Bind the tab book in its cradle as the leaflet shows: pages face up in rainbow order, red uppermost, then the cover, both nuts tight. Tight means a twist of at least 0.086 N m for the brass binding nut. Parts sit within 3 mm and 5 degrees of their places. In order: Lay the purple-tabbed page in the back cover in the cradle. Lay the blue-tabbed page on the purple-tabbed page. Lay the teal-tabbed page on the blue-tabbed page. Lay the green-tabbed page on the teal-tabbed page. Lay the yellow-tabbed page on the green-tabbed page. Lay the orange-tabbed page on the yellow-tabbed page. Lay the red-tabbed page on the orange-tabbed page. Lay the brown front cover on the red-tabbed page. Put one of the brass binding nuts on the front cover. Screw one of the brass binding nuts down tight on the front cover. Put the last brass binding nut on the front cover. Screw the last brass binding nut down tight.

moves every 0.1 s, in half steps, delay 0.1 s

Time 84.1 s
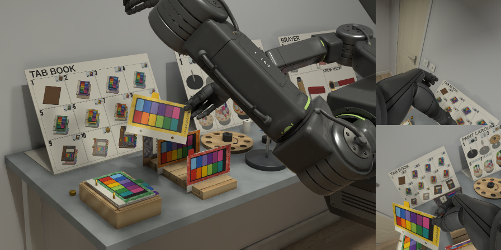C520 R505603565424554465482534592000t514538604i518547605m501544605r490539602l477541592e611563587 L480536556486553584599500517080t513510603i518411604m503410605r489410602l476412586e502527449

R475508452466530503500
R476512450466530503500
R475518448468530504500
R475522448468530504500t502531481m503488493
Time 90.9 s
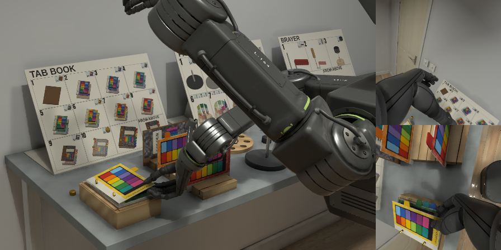C520 R484639529406533505532590530003t513533604i518551605m506548605r490544602l477546592e572588564 L480536556486553584599500517080t513510603i518411604m503410605r489410602l476412586e502527449

R519500499i500499500m500503501
R530504498t500497500i500501500m500505501r500506500l500506500
R536508497t499497500i500501500m499506500r500507500
R540496498502498501500t499497501m498503500l500506500e512486516
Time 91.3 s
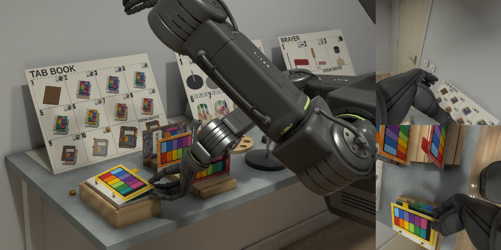C520 R487639529406532505532590530008t513530604i518551605m506551606r490548602l477549592e573589566 L480536556486553584599500517080t513510603i518411604m503410605r489410602l476412586e502527449

R544472497506496500500i500499500m498499499e511452520
R539436500513488499500m499498500l500501500e508424517
R526404503519482497500e508388510
R515392514526476496500e516388510
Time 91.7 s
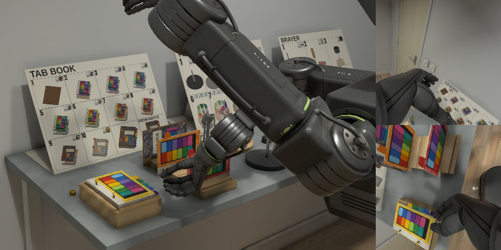C520 R494633529405532502531588536011t512528605i518551605m504552605r490552602l477553592e575582569 L480536556486553584599500517080t513510603i518411604m503410605r489410602l476412586e502528449

R513400530530472496500e530414518
R518422548532470496500
R523448568532468496500
R530468582534468497500
